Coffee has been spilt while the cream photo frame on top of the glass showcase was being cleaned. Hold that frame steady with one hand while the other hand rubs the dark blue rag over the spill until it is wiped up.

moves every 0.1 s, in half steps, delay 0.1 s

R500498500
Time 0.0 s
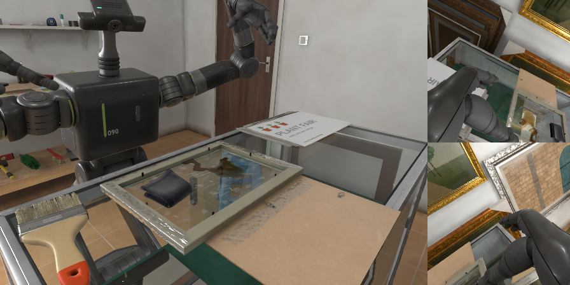C521 R435517350590543492496490401096t515488623i521606624m504606625r487607622l472604602e332549372 L528496460472558423404480519096t515512623i521394624m504394625r487393622l472396602e533527544

R511504503499496501500t500506501i500494501m500494500r500494500l500496502 L501510489500504497500
R528510510495490507500t500511501i500489501m500488500r500488500l500491504 L501526472500512494500
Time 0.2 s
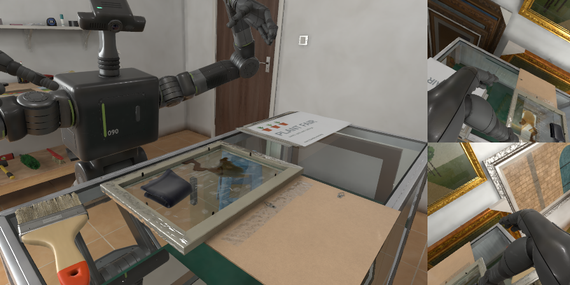C521 R435517350590543492496490401096t515488623i521605624m504606625r487606622l472604602e332549372 L527496460472558423404480519096t515512623i521394624m504394625r487393622l472396602e533527544

R550522517492482512500t500511501i500488501m500488500r500488500 L504548451499520490500
R570530521489474515500t500512500i500488500m500488500r500488500l500496502 L507566430498526486500
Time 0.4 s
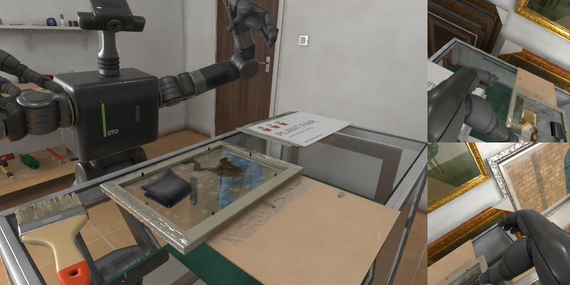C521 R438519351589545495501488401085t515497624i521596626m504597625r488597622l472598605e334550370 L527499456470559425405482524096t515512623i521394624m504394625r487393622l472396602e534528544

R580534523488472516500t500512500i500489500m500488500r500488500l501494503 L507576418498530483500
R581534524488470516500t500512500i500490500m500488500r500488500l501489503 L506580417498532483500
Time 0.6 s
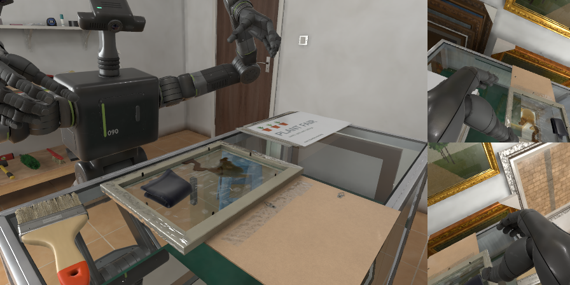C521 R446522354587550502511485402071t515504624i521589626m504590625r488590622l472596606e340552366 L528507449466560428406488533096t515512623i521394624m504394625r487393622l472396602e535532544

R579534525486470518500t500502500i500499500m500497500r500495500 L504578418498532483500
R578534527486470518500t500509500i500496500m500498500r500495500l500491500 L503578419498532483500
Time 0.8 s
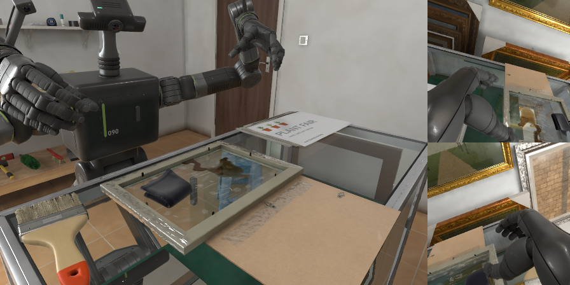C521 R454526356583555508522482404057t515511624i521583626m504582625r488582622l473587609e348555362 L528515441462562432410493544096t515512623i521394624m504394625r487393622l472396602e537536542

R579534528486470518500t500501500i500497500m500497500r500497500l500499500 L502578418500534482500e513528470
R578536527488470516500t500503500i500495500m500495500r500496500l500496500 L502578418498532483500e513530464
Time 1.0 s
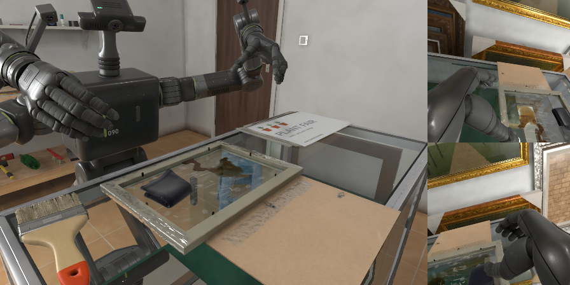C521 R462530359578561514533479408054t515514625i521582626m504583625r488580622l473582609e355557359 L528523432458564436416499554096t515512623i521394624m504394625r487393622l472396602e538540539

R575542527488470516500t500502500i500498500m500499500r500498500 L500580419497532481500
R569550526488470516500t501516498i500493499m500497499 L497584422497532481500
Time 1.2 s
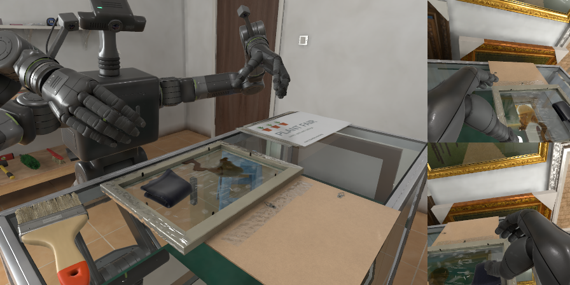C521 R470534361572566519544478413051t515514625i521579626m504579625r488578622l473581609e363558357 L528531424455567441423504563096t515512623i521394624m504394625r487393622l472396602e539543536

R558550526488472516500t500501500i500498500m500498500 L494578433498530483500
R544550522489476515500t500505500i500496500m500496500 L490572447498526486500
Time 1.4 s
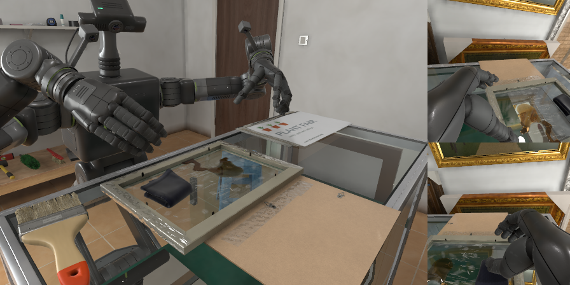C521 R475538363567570523552477418045t515519624i521577625m504579625r488578622l473580609e370560356 L528538418453569444429508570096t515512623i521394624m504394625r487393622l472396602e541547531

R532542517491482511500t499494500i500502500m500499500 L488558465498520489500
R519534512494486508500t500496500 L488546478499514490500
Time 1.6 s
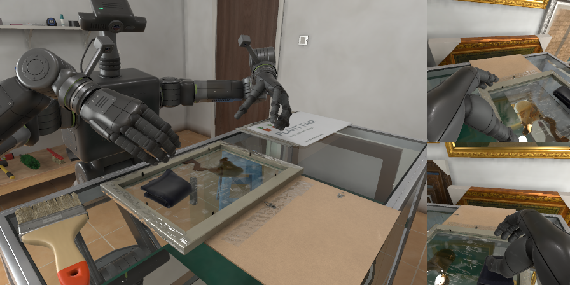C521 R481545366560576526562477425040t515521624i521575625m504576625r488578622l473580609e374561356 L527547412451571449438512577096t515512623i521394624m504394625r487393622l472396602e542550527

R510520508m500501500 L492528488500508494500
R501508504499496501500 L496512496500504497500
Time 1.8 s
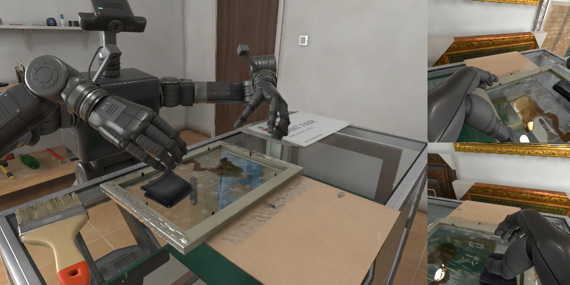C521 R482549367557578527565478428045t515517624i521577625m504577625r488578622l473580609e375562356 L526552410451573452442514580096t515512623i521394624m504394625r487393622l472396602e542553525

R499500501
hold
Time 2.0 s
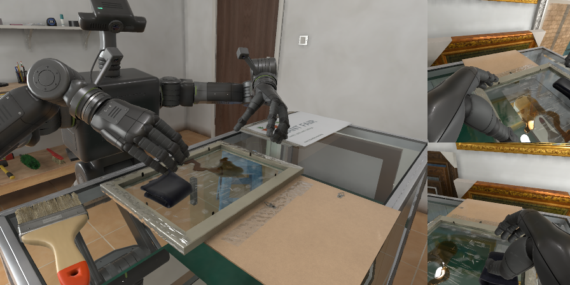C521 R483549367556578527566477428046t515516624i521577625m504577625r488578622l473580609e376563356 L526553409451573452443515581096t515512623i521394624m504394625r487393622l472396602e542554524

hold
hold
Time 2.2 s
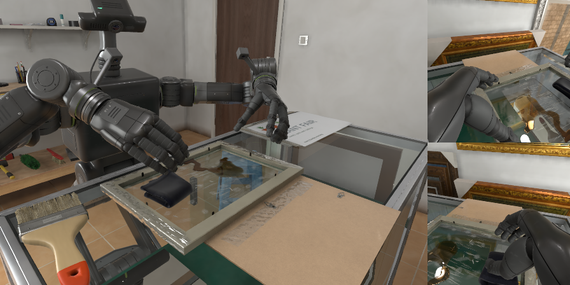C521 R482549367556578527566477429046t515516624i521577625m504577625r488578622l473580609e376563356 L526552409451573452443515581096t515512623i521394624m504394625r487393622l472396602e542554524

hold
R497496503 L497494503
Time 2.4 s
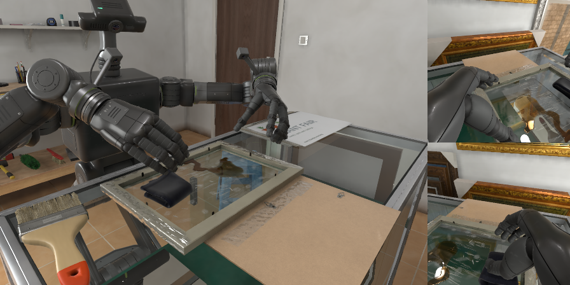C521 R482549367556578527566477428046t515516624i521577625m504577625r488578622l473580609e376563356 L526552409451573452443515581096t515512623i521394624m504394625r487393622l472396602e542554524

hold
hold
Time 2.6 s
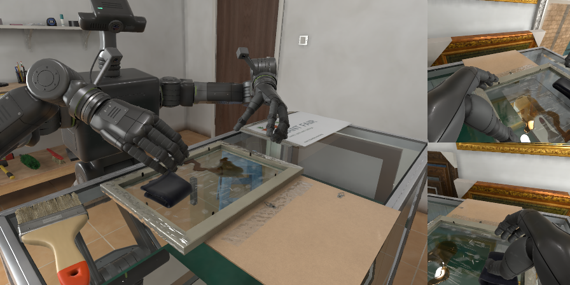C521 R482549367556578527566477428046t515516624i521577625m504577625r488578622l473580609e376563356 L526552409451573452443515581096t515512623i521394624m504394625r487393622l472396602e542554524

hold
R500496503
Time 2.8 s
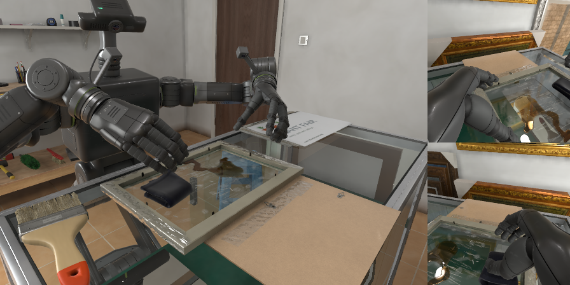C521 R482549367556578527566477428046t515516624i521577625m504577625r488578622l473580609e375563356 L526552409451573452443515581096t515512623i521394624m504394625r487393622l472396602e542554524

Re492484500
Re480466499
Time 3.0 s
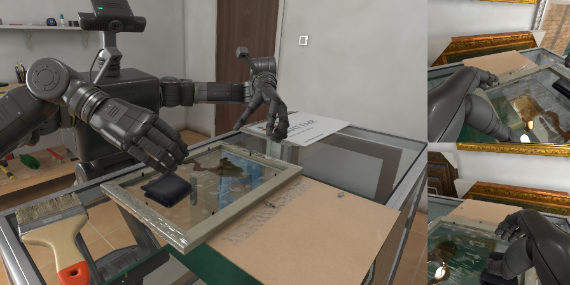C521 R482549367556578527566477428046t515516624i521577625m504577625r488578622l473580609e376563356 L526552409451573452443515581096t515512623i521394624m504394625r487393622l472396602e542554524

Re469454498
Re470452500
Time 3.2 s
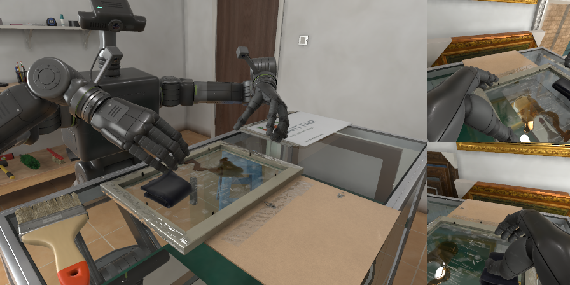C521 R483549367556578527566477428046t515516624i521577625m504577625r488578622l473580609e374560356 L526552409451573452443515581096t515512623i521394624m504394625r487393622l472396602e542553524

Re474454501
Re476454503
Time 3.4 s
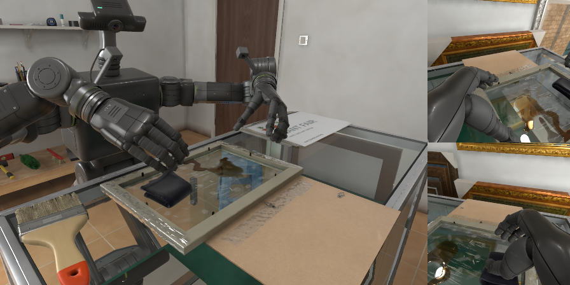C521 R482549367556578527566477428046t515516624i521577625m504577625r488578622l473580609e371555356 L526552409451573452443515581096t515512623i521394624m504394625r487393622l472396602e542553524

Re479458503
Re480458505
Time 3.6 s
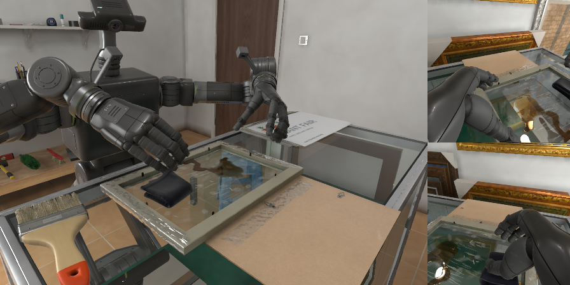C521 R482549367556578527566477428046t515516624i521577625m504577625r488578622l473580609e368550356 L526552409451573452443515581096t515512623i521394624m504394625r487393622l472396602e542553524

Re486464505
hold
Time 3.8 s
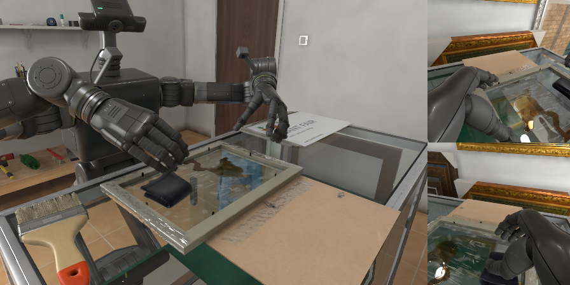C521 R483549367556578527566477428046t515516624i521577625m504577625r488578622l473580609e366546356 L526552409451573452443515581096t515512623i521394624m504394625r487393622l472396602e542554524

hold
hold
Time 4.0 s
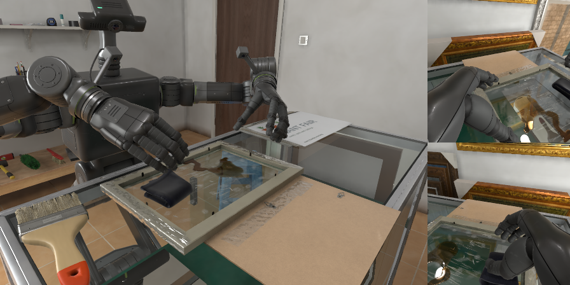C521 R482549367556578527566477428046t515516624i521577625m504577625r488578622l473580609e365544357 L526552409451573452443515581096t515512623i521394624m504394625r487393622l472396602e542553524

hold
R499498501
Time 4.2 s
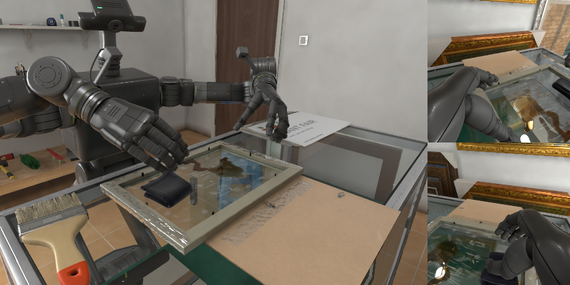C521 R482549367556578527566477428046t515516624i521577625m504577625r488578622l473580609e365544357 L526552409451573452443515581096t515512623i521394624m504394625r487393622l472396602e542553524

hold
L498506504
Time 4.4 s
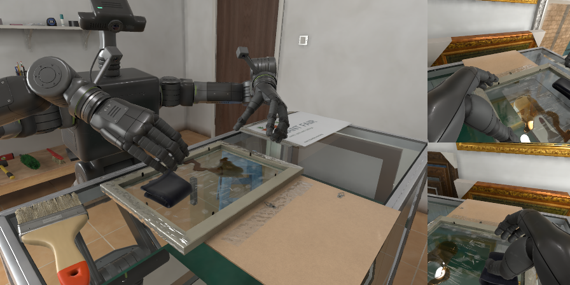C521 R482549367556578527566477428046t515516624i521577625m504577625r488578622l473580609e365544357 L526552409451573452443515581096t515512623i521394624m504394625r487393622l472396602e542553524

L497518505
L498530507
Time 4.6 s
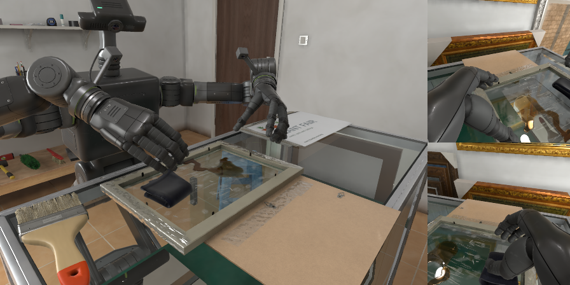C521 R482549367556578527566477428046t515516624i521577625m504577625r488578622l473580609e365544357 L526553410451573452443515581096t515512623i521394624m504394625r487393622l472396602e542554525

L498536507
L497536505
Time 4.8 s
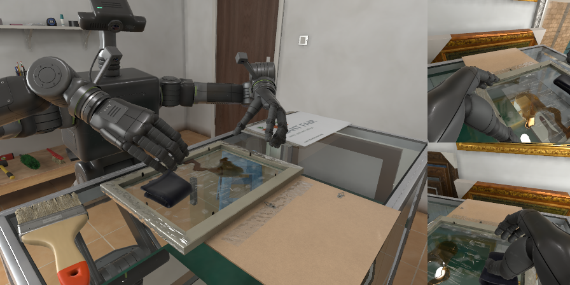C521 R482549367556578527566477428046t515516624i521577625m504577625r488578622l473580609e365544357 L526557410451573452443515581096t515512623i521394624m504394625r487393622l472396602e541555526

L496532504
L499526501
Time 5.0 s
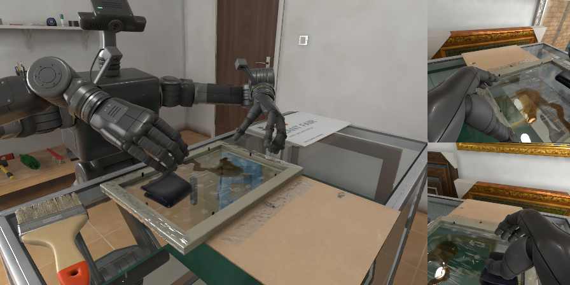C521 R482549367556578527566477428046t515516624i521577625m504577625r488578622l473580609e365544357 L525560410451573452443515581096t515512623i521394624m504394625r487393622l472396602e541557527

L500522503
L499518501
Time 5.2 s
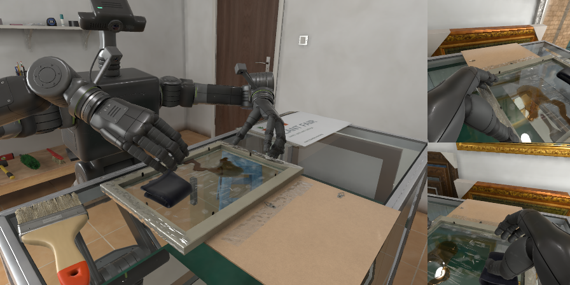C521 R482549367556578527566477428046t515516624i521577625m504577625r488578622l473580609e365544357 L525562410451573452443515581096t515512623i521394624m504394625r487393622l472396602e541558528

L499512501
hold
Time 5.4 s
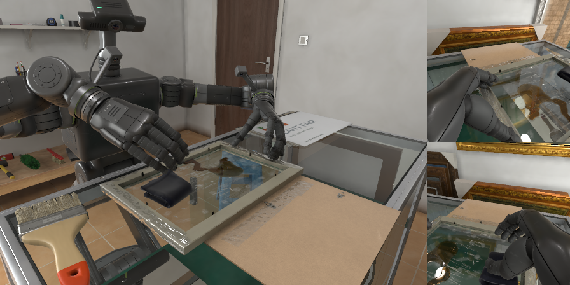C521 R482549367556578527566477428046t515516624i521577625m504577625r488578622l473580609e365544357 L526564411451573452443515580096t518512623i521394624m504394625r489393621l472396602e541559528

Lt496500500
Lr498501500
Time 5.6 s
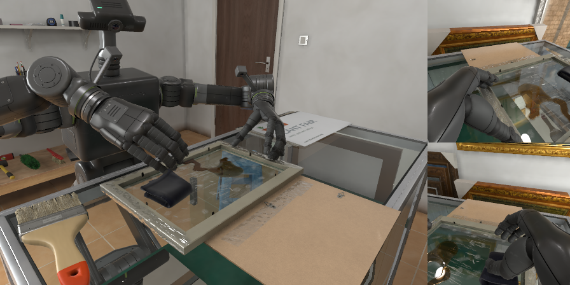C521 R482549367556578527566477428046t515516624i521577625m504577625r488578622l473580609e365544357 L526564411451573452443515580096t518512623i521394624m504394625r489393621l472396602e541559528

Lt495500500
Lt494499500r497501501
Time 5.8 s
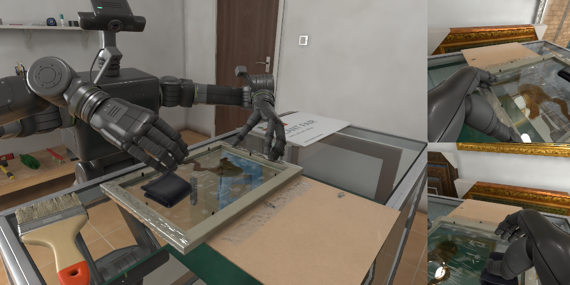C521 R482549367556578527566477428046t515516624i521577625m504577625r488578622l473580609e365544357 L526564411451573452443515581096t518513623i521394624m504394625r489393621l472396602e541559528

Lt493499500
Lr497501501
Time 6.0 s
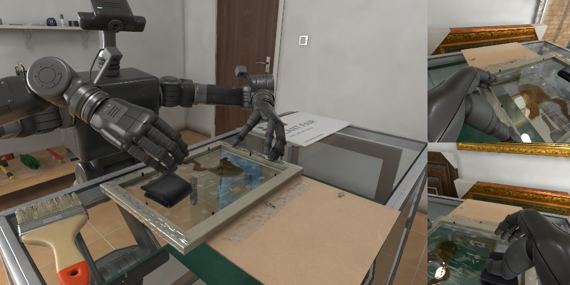C521 R482549367556578527566477428046t515516624i521577625m504577625r488578622l473580609e365544357 L526564411451573452443515580096t518513623i521394624m504394625r489393621l472396602e541559528

R499502501 Lt493499500r497501501
R499514501 Lt493499500
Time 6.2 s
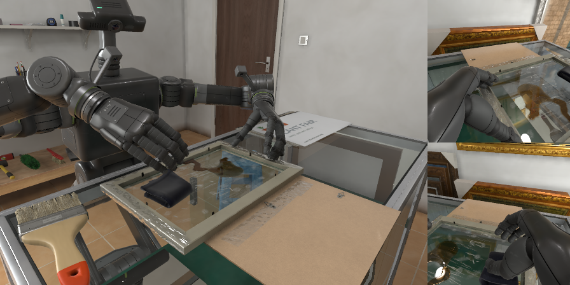C521 R482549367556578527566477428046t515516624i521577625m504577625r488578622l473580609e365544357 L526564411451573452443515580096t517512623i521394624m504394625r488392622l472396602e541559528

R498528504 L499508501t492499500r496502500
R497540505
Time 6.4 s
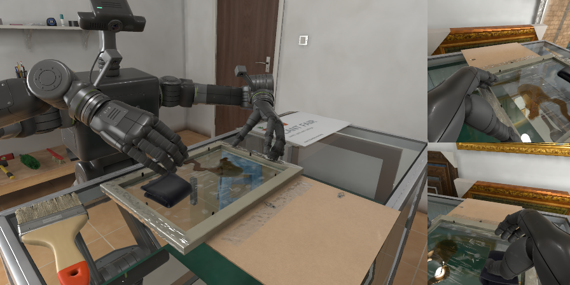C521 R482551367556578527566477428046t515516624i521577625m504577625r488578622l473580609e365544357 L525564411451573452442515580096t517512623i521394624m504394625r488392622l472396602e541559528

R497544505e489510502 Lt492499499
R498540504 L499508501
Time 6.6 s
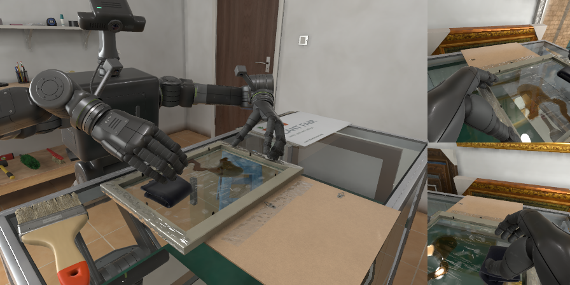C521 R482554368556578527566477428046t515516624i521577625m504577625r488578622l473580609e364546357 L525564410451573452443515580096t517512623i521394624m504394625r488392621l472396602e541559528

R500532503t500504500i500497500m500497500r500496500l500497500 Lt492499500
R501526501t500505500i500495500m500495500r500495500l500495500 Lr498503501
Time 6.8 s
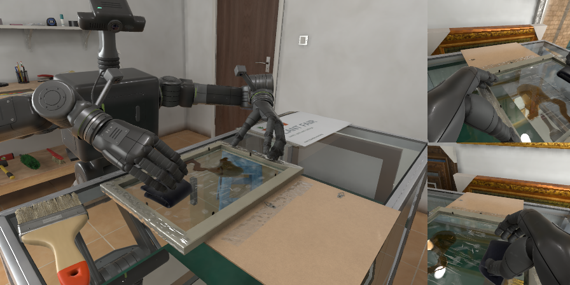C521 R482559368557578527566477428046t515517624i521577625m504577625r488578622l473579609e363547357 L525563410451573452443515580096t516513623i521394624m504394625r487392621l472396602e541559528

R500520503t500505500r500495500 L501508501t491499500
Rt500504500i500495500m500495500r500495500l500495500
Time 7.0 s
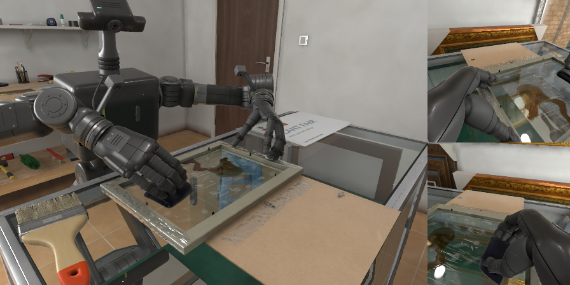C521 R482562368556578527566477428039t515520624i521574625m504573625r488574622l473576609e363548357 L525563410451573452443515580096t516512623i521394624m504394625r487392621l472396602e541559528

Rt500504500i500496500m500495500r500495500l500495500
R500500500t499504500i500496500m500495500r500495500l500495500 L500508503r498503502
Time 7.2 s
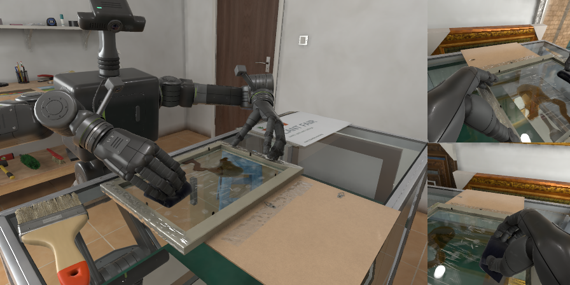C521 R482563368557578527566477428034t516522624i521571625m504571625r488572622l473573609e362548357 L525563410451573452443515580096t516513623i521394624m504394625r487392621l472396602e541559528

Rt499504500i500495500m500495500r500494500l500495500 Lr498504502
Rt499504500m500495500r500494500l500495500
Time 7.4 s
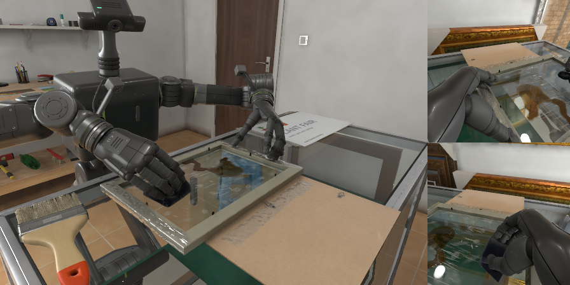C521 R482563368557578527566477429029t515524624i521568625m504568625r488569622l473570609e362548357 L525563410451573452442515580096t515512623i521394624m504394625r487392622l472396602e541559528

Rt500504500i500495500m500495500r500494500l500495500 Lr499504501
Rt500505500i500495500m500495500r500494500l500495500 Lt492498500
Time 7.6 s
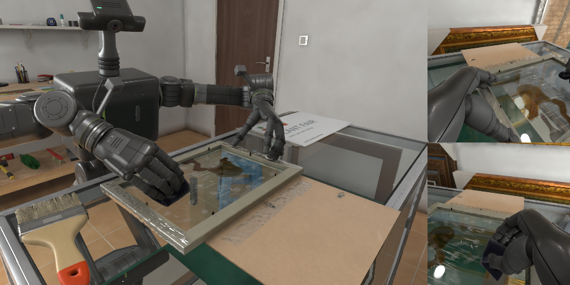C521 R482563368557578527566477429024t515526625i521565625m504565625r488565622l473567609e362548357 L525563410451573452442515580096t515513623i521394624m504394625r487392622l472396602e541559528

Rt500505500i500495500m500495500r500494500l500495500 Lr499504501
Rt500505500i500495500m500495500r499494499l500495500
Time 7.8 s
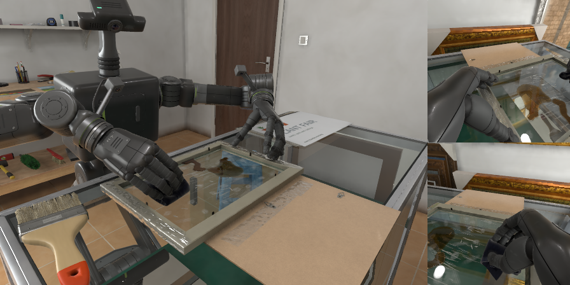C521 R482562368557578527566477429019t515528625i521562625m504562626r488562622l473564609e362548357 L525563410451573452442515580096t515512623i521394624m504394625r487392622l472396602e541559528

R500502503t500506500i500495500m500494500r499494499l500495500 Lr499505501
Rt500507499i500494500m500494499r500494500l500495500
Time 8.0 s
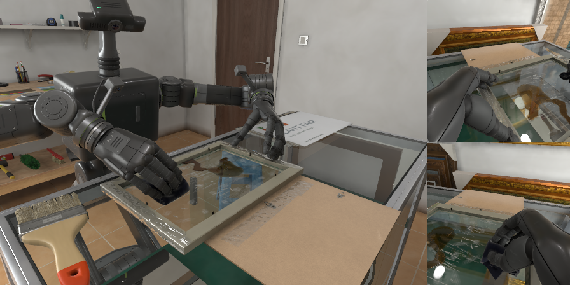C521 R482562368557578527566477429016t515529625i521560626m504561626r488560622l473561609e362548357 L525563410451573452442515580096t515512623i521394624m504394625r487393622l472396602e541559528

Rt500508499i500494500m500493499r500495500l500495500
Rt499504499i500493500m500493499r500494500l500495500
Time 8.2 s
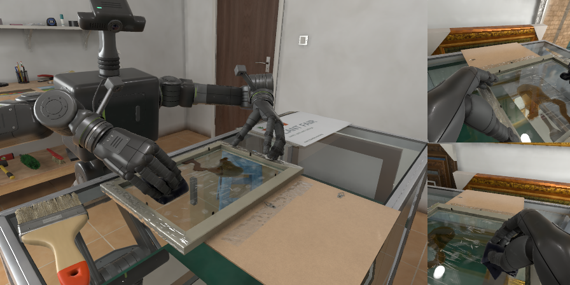C521 R482562368557578527566477429013t516530625i521557626m504558626r487557622l473557609e362548357 L525563411451573452442515580096t515512623i521394624m504394625r487393622l472396602e541559528

Ri500492499m500492499r500494499l500494500
Ri500491498m500497499r500499499l500494500
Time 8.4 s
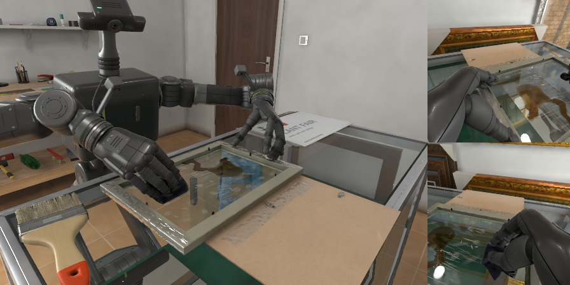C521 R482562368557578527566477429011t515529626i521555627m504556627r487555622l472554610e362548357 L525563411451573452442515580096t515512623i521394624m504394625r487394622l472396602e541559528

Rt501520494i499490496m501494496r500497499
Rt503533489i498486494m501491495r501497499
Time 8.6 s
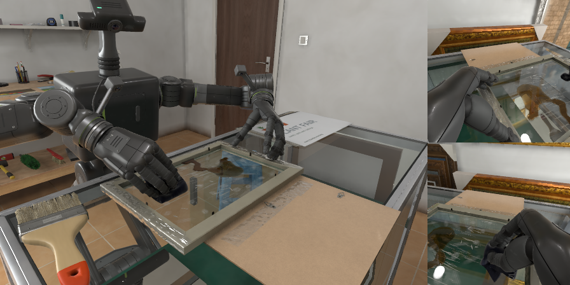C521 R482562368557578527566477429010t515528626i522551626m504555627r487554622l472550610e362548357 L525563411451573452442515580096t515512623i521394624m504394625r487394622l472396602e541559528

Rt504540483i498482491m501488494r501496498 Lr499503501
Rr501496498
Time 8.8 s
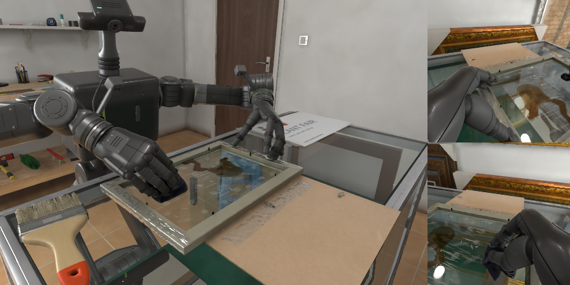C521 R482562368557578527566477429007t515532625i520552626m504555626r488553622l472549610e362548357 L525563411451573452442515580096t515512623i521394624m504394625r487394622l472396602e541559528

hold
Rr500498499 L500506500
